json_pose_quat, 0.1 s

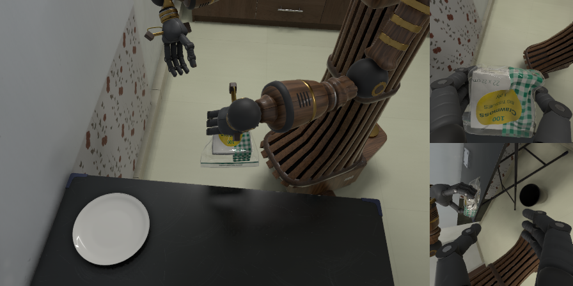R 561 -85 909, -3 78 -62, 29 -59 -76, 74, tips 0 -47 145, 23 45 147, 0 45 147, -23 45 147. L 515 160 883, -12 -54 -84, -95 31 -7, 92, tips 0 59 144, 23 -47 147, 0 -50 146, -23 -51 146. Camera 808 750 1713, -22 -53 -82, -93 37 1
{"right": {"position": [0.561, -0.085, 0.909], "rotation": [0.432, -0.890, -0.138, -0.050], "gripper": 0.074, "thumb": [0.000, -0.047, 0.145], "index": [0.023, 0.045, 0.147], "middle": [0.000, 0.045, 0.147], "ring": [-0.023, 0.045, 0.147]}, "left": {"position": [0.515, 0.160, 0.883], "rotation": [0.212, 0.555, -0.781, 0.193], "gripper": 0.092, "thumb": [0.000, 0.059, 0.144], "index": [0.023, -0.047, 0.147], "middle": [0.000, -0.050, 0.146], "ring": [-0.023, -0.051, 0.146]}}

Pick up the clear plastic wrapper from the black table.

{"right": {"position": [0.560, -0.073, 0.908], "rotation": [0.449, -0.888, -0.089, -0.034], "gripper": 0.075}, "left": {"position": [0.531, 0.110, 0.883], "rotation": [0.229, 0.592, -0.742, 0.217], "gripper": 0.077, "thumb": [0.000, 0.049, 0.145], "index": [0.023, -0.043, 0.147], "middle": [0.000, -0.043, 0.146], "ring": [-0.023, -0.044, 0.146]}}
